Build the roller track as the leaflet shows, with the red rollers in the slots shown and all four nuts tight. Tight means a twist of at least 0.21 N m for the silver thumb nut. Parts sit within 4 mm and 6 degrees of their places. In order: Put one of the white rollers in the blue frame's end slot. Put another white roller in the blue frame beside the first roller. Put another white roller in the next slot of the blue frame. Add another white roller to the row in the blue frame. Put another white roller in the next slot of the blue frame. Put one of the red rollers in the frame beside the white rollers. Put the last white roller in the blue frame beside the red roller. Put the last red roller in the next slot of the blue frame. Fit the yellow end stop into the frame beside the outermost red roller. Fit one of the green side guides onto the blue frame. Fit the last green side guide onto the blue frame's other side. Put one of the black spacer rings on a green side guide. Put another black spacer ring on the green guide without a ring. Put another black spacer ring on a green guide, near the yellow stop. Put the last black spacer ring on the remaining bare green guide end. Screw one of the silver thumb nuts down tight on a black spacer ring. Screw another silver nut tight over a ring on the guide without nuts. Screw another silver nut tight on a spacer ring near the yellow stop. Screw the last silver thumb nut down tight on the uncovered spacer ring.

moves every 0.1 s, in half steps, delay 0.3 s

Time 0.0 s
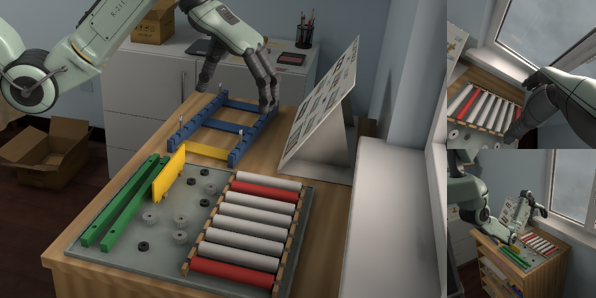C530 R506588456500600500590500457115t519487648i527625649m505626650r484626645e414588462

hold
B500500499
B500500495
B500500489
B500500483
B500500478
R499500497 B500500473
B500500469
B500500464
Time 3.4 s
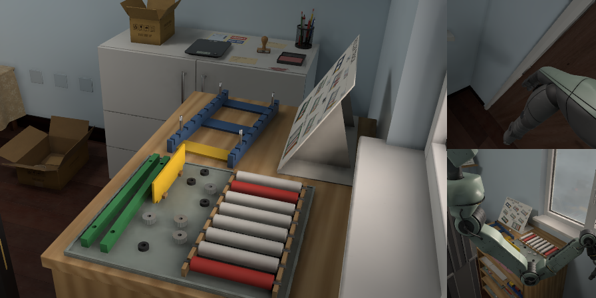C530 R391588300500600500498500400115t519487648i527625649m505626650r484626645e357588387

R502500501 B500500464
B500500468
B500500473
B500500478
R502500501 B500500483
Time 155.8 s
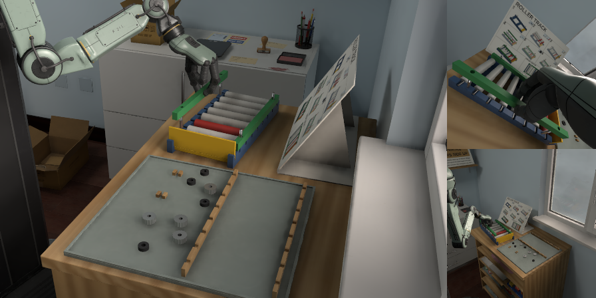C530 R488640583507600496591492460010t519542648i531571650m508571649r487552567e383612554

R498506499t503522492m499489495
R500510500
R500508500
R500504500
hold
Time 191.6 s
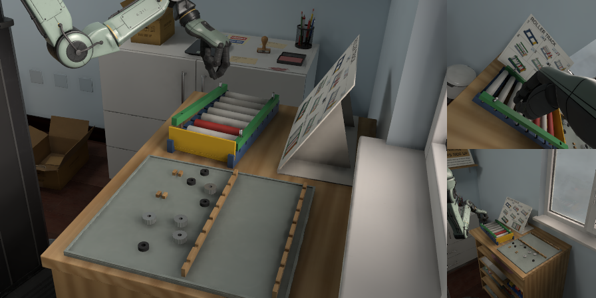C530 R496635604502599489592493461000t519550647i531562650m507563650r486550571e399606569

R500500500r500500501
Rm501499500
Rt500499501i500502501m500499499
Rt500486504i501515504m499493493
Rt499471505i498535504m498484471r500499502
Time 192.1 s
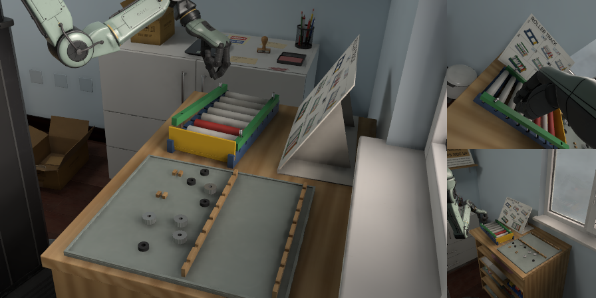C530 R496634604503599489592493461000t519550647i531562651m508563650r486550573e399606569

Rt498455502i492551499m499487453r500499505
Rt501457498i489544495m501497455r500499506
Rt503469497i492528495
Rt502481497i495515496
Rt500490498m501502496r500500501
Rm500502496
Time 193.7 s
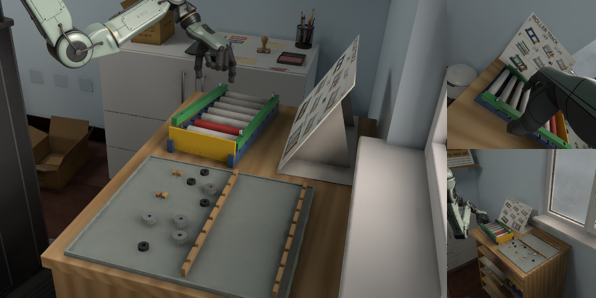C530 R497637604503599489592493461056t520506649i520609650m508553589r486548580e399606569

R500510500t501506488i501490485
R500510500t501505493i502491486
R500510500t501507497i502491492
R500510500t501505498i501495496
R500510500t500501499
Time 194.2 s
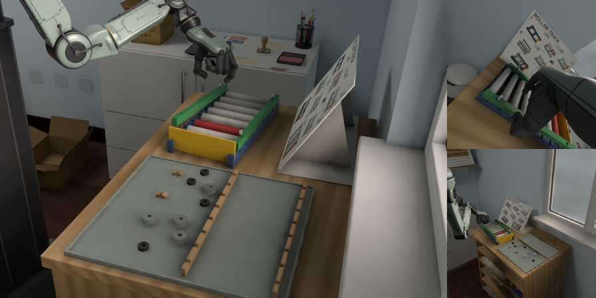C530 R496640604503599489592493461032t521522631i521592636m508553589r486548580e398607568

R501510498i500496500
R501510498t500500501
R498510499501500503500t500502500i500499500
R498510499t501505499i501497498m500500499r500500499
R500510500t500501500i500499500m501500500r501500500
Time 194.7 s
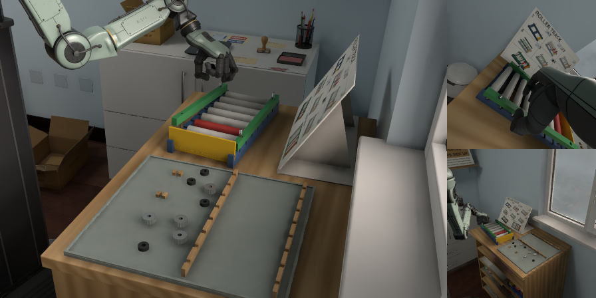C530 R497643603503599489592493461023t522526629i523583631m508553589r486548580e398607568

R500510500t500501500i500499500r501500500
R500510500t500504499i500496499m500500498r500500498
R500510500t500501500i500501500m499500500r499500500
R500510500
R500508500
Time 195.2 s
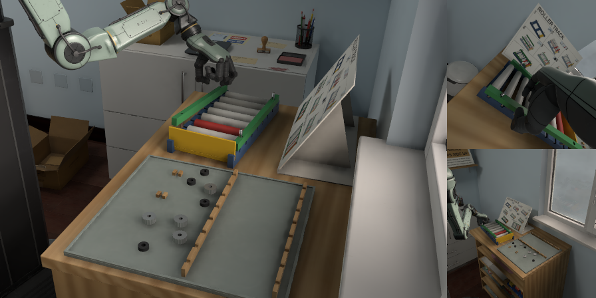C530 R496646603501599490592495461018t522530628i523581630m508553589r487548579e398607567

R500510500m500500501
R500510500
R501506498
R501502498
R500500500
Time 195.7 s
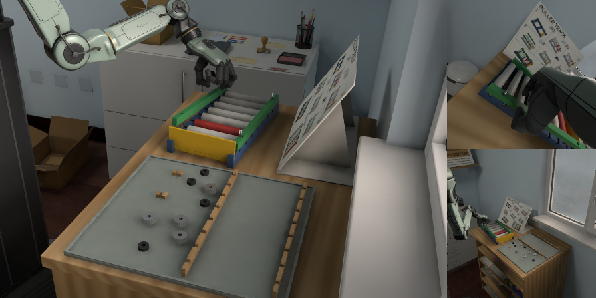C530 R496649603501599490592495461018t522530629i523583630m507552589r486548579e397607567

hold
hold
R500504500
R500510500
R501518498
R501522498
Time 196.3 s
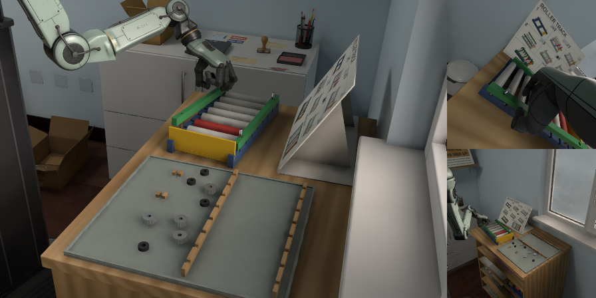C530 R497650603501599490592495461018t522530629i523583630m508552590r486548579e397607567

R498524499
R497522501
R500520500
R500516500
R498518499
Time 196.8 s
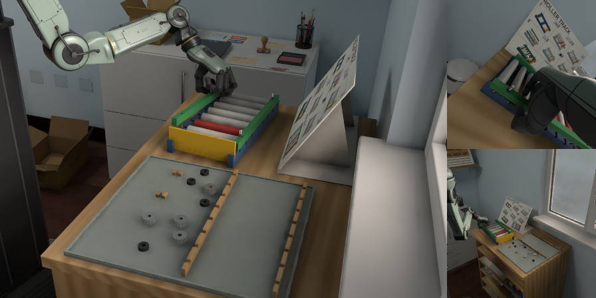C530 R497655603501599490592495461018t522530629i523583630m508552589r486548579e397607567

R497520501
R497522501t500504500i500497500
Rt500505500i500495500
hold
Ri501495500
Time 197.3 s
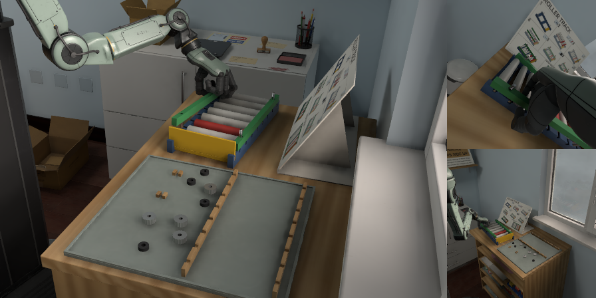C530 R497656603503599490592494461016t522532629i523581630m508553585r486548579e397607567

Rt500501500i501495500
Rt500501500i501495500
Rt500502500i500495500
Rt500503500i500495500
Rt500504500i500495500
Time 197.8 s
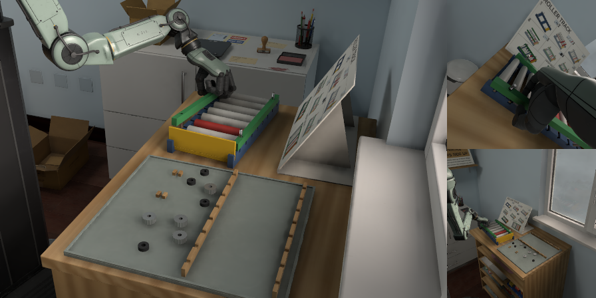C530 R497656603503599490592494461009t522536629i524574630m508553585r486548579e397607567

Rt500499500i501495500
Rt500499500i500499500
Rt501506496i501494496m500500502r500500498
Rt501514494i502488493m500500499r500500496
Rt502517492i503485491m500500497
Rm500500497r500500497
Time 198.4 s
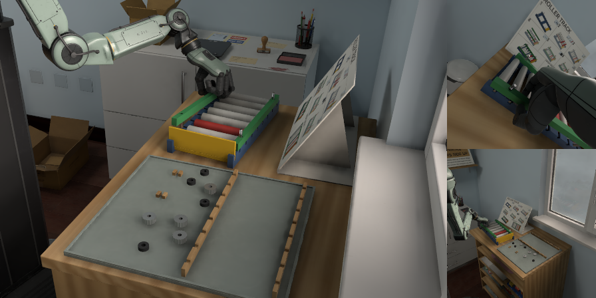C530 R497656603503599490592494461005t522537629i524569631m508553585r486548579e397607567

Rt502517493i503485492m500500497r500500497
Rm500500497r500500497
Rm500500497r500501497
Rm500500497r500501497
R497510501
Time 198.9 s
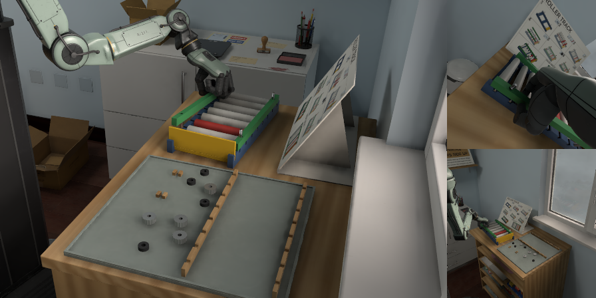C530 R497657603502599490592494461002t522540627i525568629m508554580r486549573e397607567

R497506501m500500498r500501497
R497502501
R497498501
R497496501i503484491r500502499
R497492501
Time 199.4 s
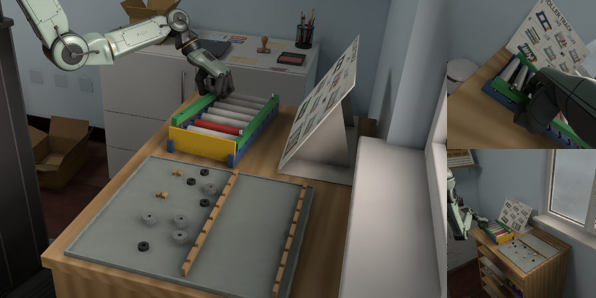C530 R497657603502599490592494461002t522540628i525568630m508554576r486550569e397607567

R497490501
R497488501503500499500
R498486499
R498484499
hold
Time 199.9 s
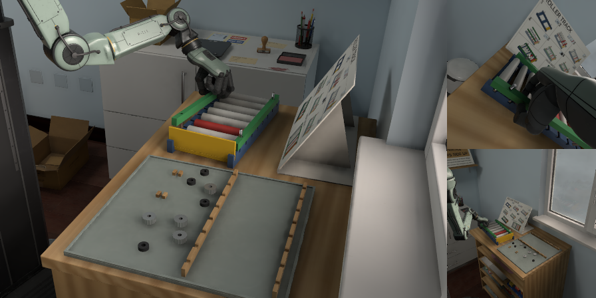C530 R497656603501599490592495461002t522540629i525568631m508554576r486552568e397607566

hold
R500482500
R500480500
R501478498
R503476499504500497500
R500474500
hold
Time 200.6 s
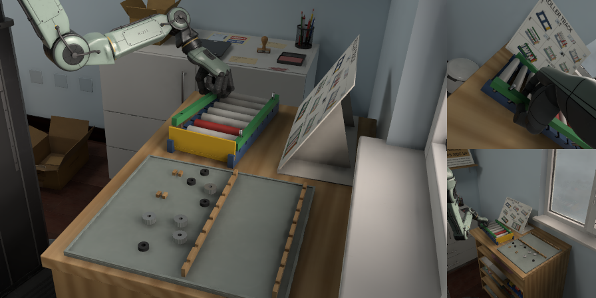C530 R497656603501600491592496461003t523539630i525568632m508554576r486552568e397607566

R500474500
R497472501
hold
hold
hold
R499472502
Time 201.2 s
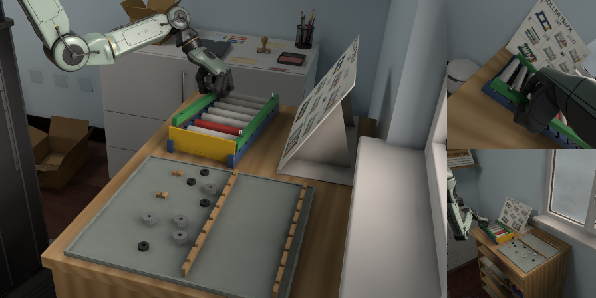C530 R497655603501600491592496461002t522540630i525569633m508554576r486552568e396608566

R499470502
R501470503
R501478503501498498500
R503478504
R503478504
R500480504t502517490
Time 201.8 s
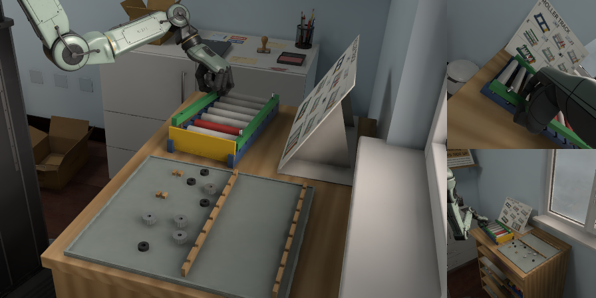C530 R497653603501600491592496461002t523540630i524569633m508554576r486552568e397607566

R500482504
hold
hold
R497494501
hold
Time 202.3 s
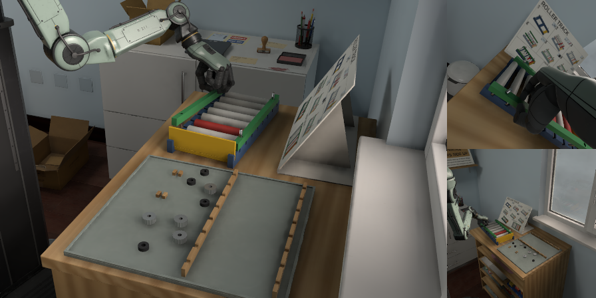C530 R497651604502600492592495461003t523540630i525569632m508554576r486552568e397607567

Rt501513493i502487491
Rt501505498i501495498
Rt500499500i501500500
Ri500501500
R499498497t500498500
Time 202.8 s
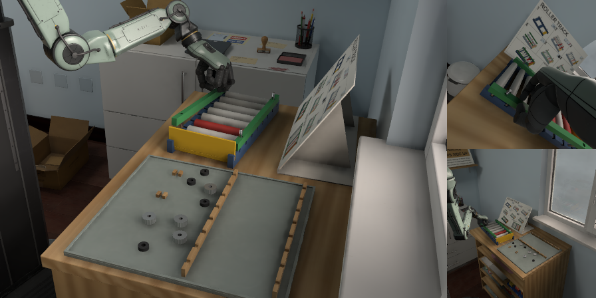C530 R497651604502600492592495462003t522540630i524569633m508554576r486552568e397607567

Rt500497500i499505499m500499505r500498504
Rt500495499i499507498m500499507r500499506
Rt500493499i499509498m500500507r500499506
Rt500494500i499507499m500500507r500499506
Rt500497500m500499506r500498505
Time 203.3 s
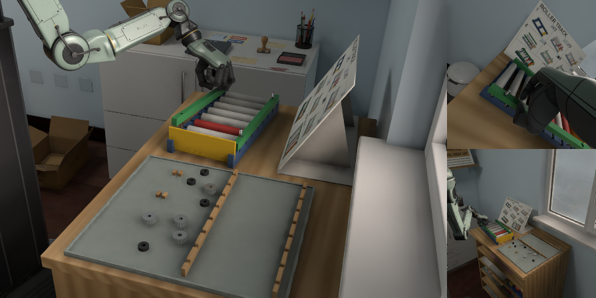C530 R497650604502600492592495462007t522537629i524573631m508553580r486551571e397607567

R500498500t500501500m500499505r500498504
R500484504r500499503
R502466510t500501500
R508456521
R514454535498500499500
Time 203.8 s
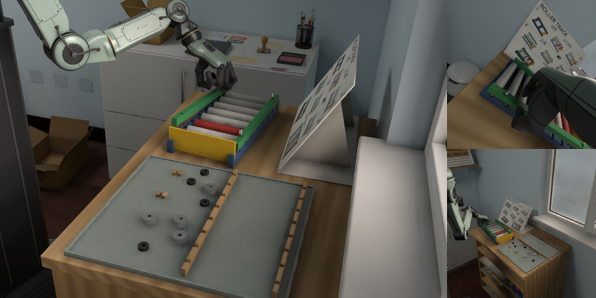C530 R497648604502600492592495462015t522533629i523580630m508552589r486548579e397607567

R521466550
R521484559496500500500
R518494551
R512496535
R506498516
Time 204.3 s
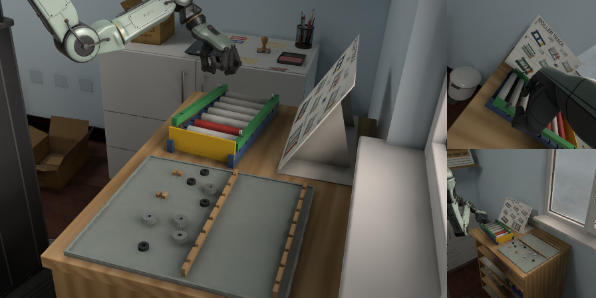C530 R501639615503599490592494462014t522533629i523580630m508552589r486548580e405602576

R503498504501500498500
hold
hold
hold
Rt500497504i500503505m500500505
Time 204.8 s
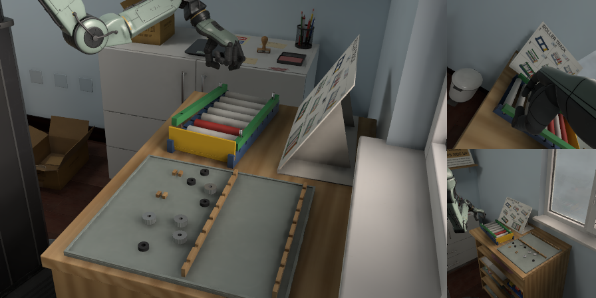C530 R503639620503599489592493462014t522533629i523580630m508552589r486548580e407600579

Rt500485515i499517516m499502523
Rt501469519i501534519m498526549
Rt499463513i508538511m500564552
Rt498471504i507521503m501562534
Rt497485499i506507499m502544510
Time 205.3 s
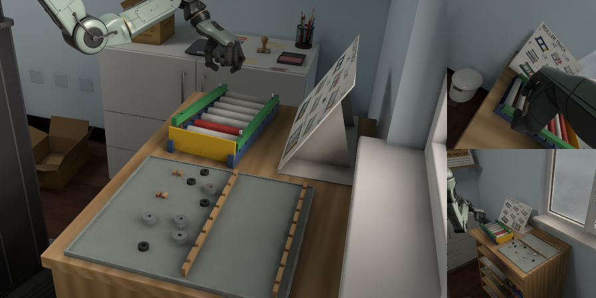C530 R503639620503599489592493462042t523517644i522600648m507556617r486548580e407600579

Rt498494499i502503499m501519500
hold
hold
R501508498t500503501i501500500m500497500
R501516498t500506501i501495500m500493500
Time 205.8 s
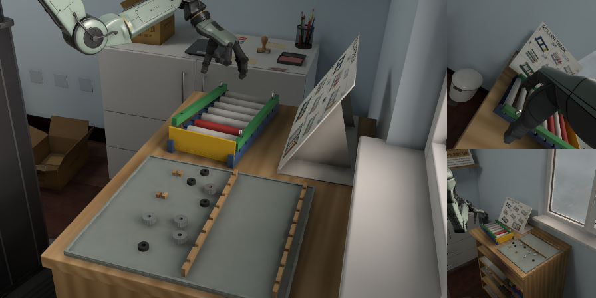C530 R503639620503599489592493462115t520487648i530622650m508625650r486548580e407600579

R498524499t500509501i500492500m500490500
R498528499t500510500i500493499m500490500
R500530500t500510500m500490500
R499528502t500510500i500496499m500489500
R499524502t500511500i500493500m500489500
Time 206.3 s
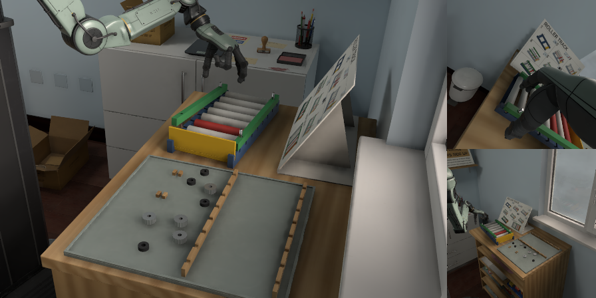C530 R503644619503599489592493462098t520497649i530612651m508615650r486548580e407600578

R500520500t500511500i500490500m500489500
Rt500511500i500490500m500489500
R500504500t500510500i500490500m500489500
R500504500t500510500i500490500m500489500
R498508499t500509500i500489500m500489500
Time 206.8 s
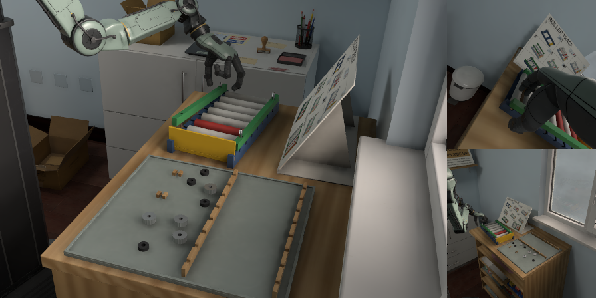C530 R503650620503599489592493462067t520513649i530601650m508597650r486548580e406601578

R498510499t500509500i500489500m500490500
R500510500t500509500i500489500m500495500
Rt500508500i500494500m500495500
Rt500503500i500494500
Rt500504500i500494500m501496500
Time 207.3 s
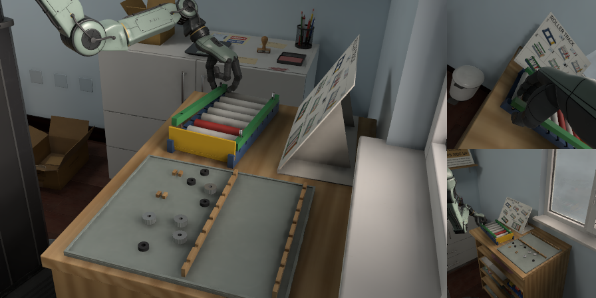C530 R503652620503599489592493462036t520528649i530585650m508581650r486548580e406601578

Rt500504500i500493500m501495500
Rt500505500i500492499m500495500
Rt500505500i500492499m500494500
Rt500505500i500493500m500494500
Rt500505500i500495500m500495500
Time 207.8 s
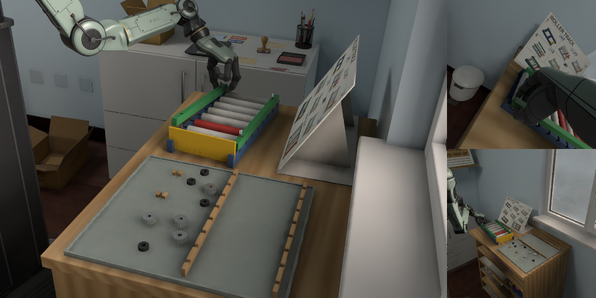C530 R503652620503599489592493462021t520535649i531576651m508575650r486548580e406601578

Rt500505500i500500499m500500499
Rt500506498i499495498m499496498
Rt501516495i498490497m499491496r500500497
Rt502524491i497485495m499486494r500500496
Rt503525491i497485495m499486494
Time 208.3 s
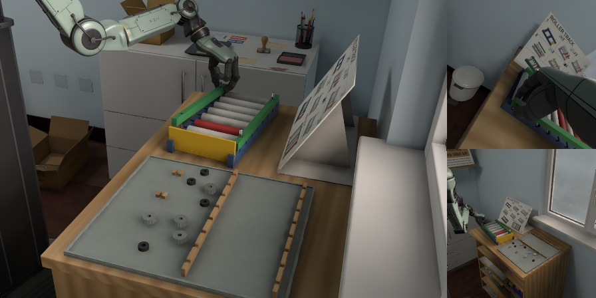C530 R503652620503599489592493462012t520540649i531572650m508572650r486548580e406601578

R498502499r500500497
Rt502524491i498486495r500500497
Rt502523491r500500497
Rt502522492i498487496m500488495r500501497
Rt502521493r500501497
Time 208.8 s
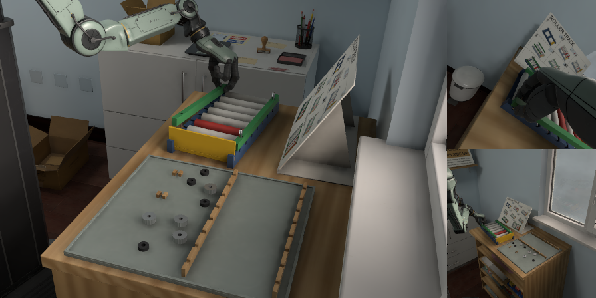C530 R503652620504599489592493462010t519541649i531570650m508570650r486548574e406601578

Rr500501497
Rt502520493i498488496m499489495r500501497
Rt501519494i498489496m499490496r500501497
R497500501t501518494i498490496r500501498
R499496502502500501500t501517494m499491496r500501499
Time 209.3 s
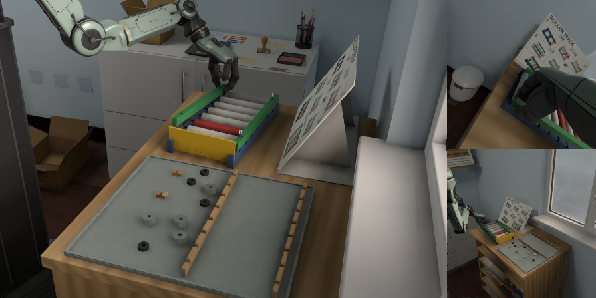C530 R503652620504599489592493462010t520541649i531570650m509570650r486550569e406601578

R499492502
R499488502
R499484502503500499500t502518494m499490495
R499482502
R499478502
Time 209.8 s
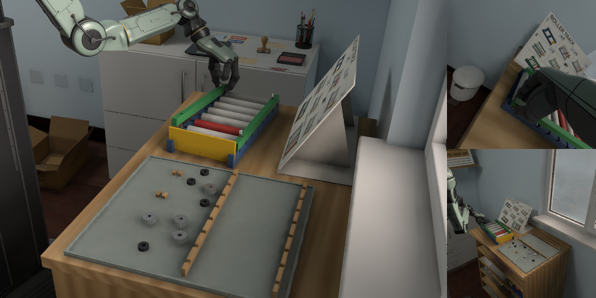C530 R503651620503599490592493461011t520540649i530570650m509570650r486551568e406601578

R499478502504500497500
R499478502
hold
hold
R501490503498500499500
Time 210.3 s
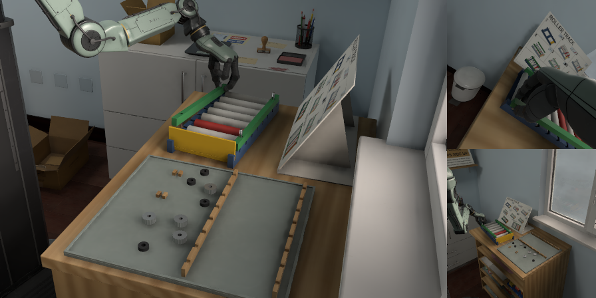C530 R503650620503600492592494461011t520541649i530570650m509571650r486551568e405601577

R503498504496500500500t502527490i498485495m498485493
R506498501t502529488i498484494m498485492
R511498496t503530488m498484492
R513498495
R516498494m499486493
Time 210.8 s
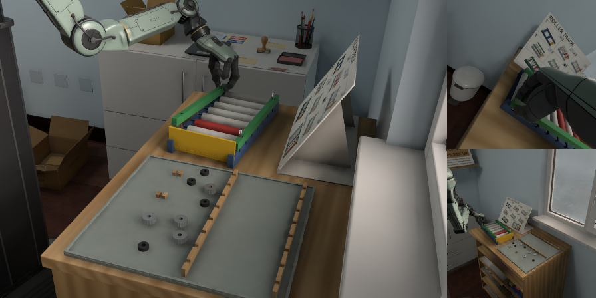C530 R504650620503599490592493461010t520540649i531569650m508570650r486551568e406600578

R519496493i497487495m500487494
R519496493m500489494
R519496493
R517494492t504535487i498488495m499489494
hold
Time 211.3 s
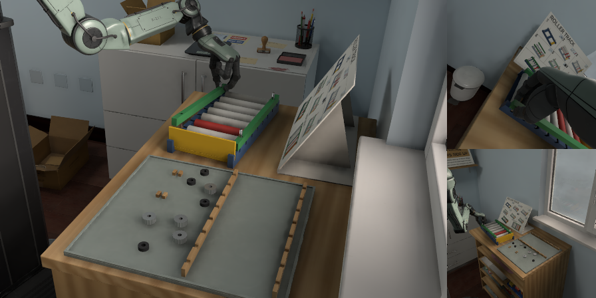C530 R505650619502599490592494462010t519536649i530565649m508565649r486551568e408600578

hold
R509502495
R501508498
R496512500
R490514502
R486512507
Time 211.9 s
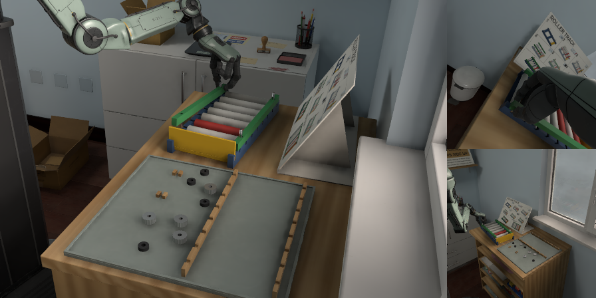C530 R505650619503599490592494461010t519535649i531564649m507565648r486551568e407600578

R481510507t504532488i496486494m500486493
R481506509t504530489i496483493
R478504509t503528489m499483491
R480500510t503530488i497483494m497484493
R482496509
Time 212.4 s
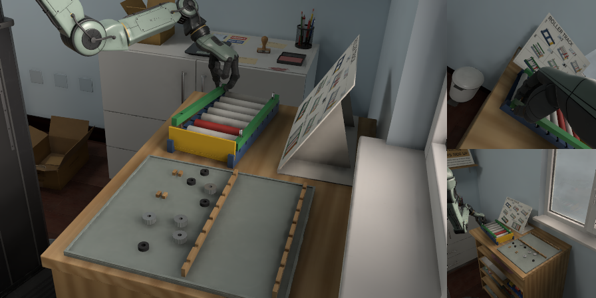C530 R503650620504599490592492461010t520541649i531570650m510570650r486551568e406601578

R488496507501498503500
R494498504
R499498502
R503498499
R503498499
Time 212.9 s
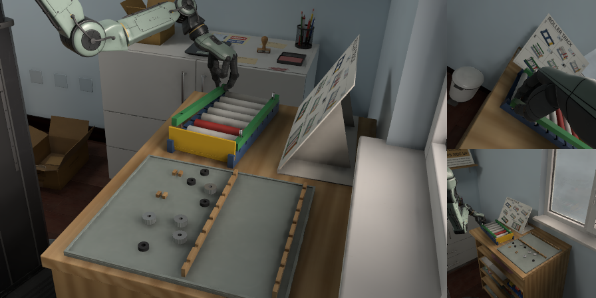C530 R503650620504599490592492461010t519544648i532573651m507573651r486551568e405601578

hold
R500498500
Ri497483493m500484492
Rt503522492i498487496m500488495
Rt501508498i499496499m500496499
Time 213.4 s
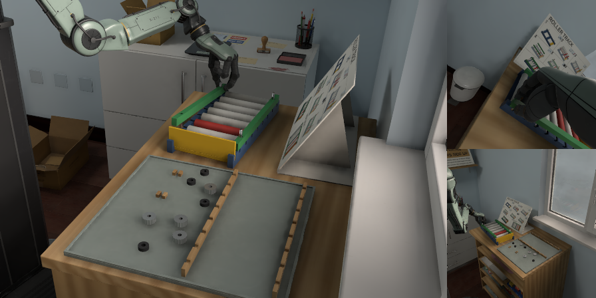C530 R503650620503599490592493462010t519542648i531571651m507571651r486551568e406601578

Rt499500500i500501500m499500500
Rm499501500
Rt500500499i500501500
Ri499501500m500501500
Rt500498499i499503499m500503499
Rt500494500i499507499m500506499r500499503
